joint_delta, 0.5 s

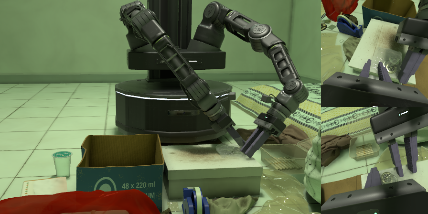R joints 0 94 17 57 7 30 85, 553 164 118, -2 65 -76, 100 -1 -3, 0. L joints 31 95 33 35 -16 57 -111, 645 150 119, 9 -64 -76, -100 -6 -7, 25. Torso joints 42. Camera 1707 -281 511, -97 12 -21, 12 99 1

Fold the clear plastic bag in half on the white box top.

R499502498499499500501501 L501495498514503473520499
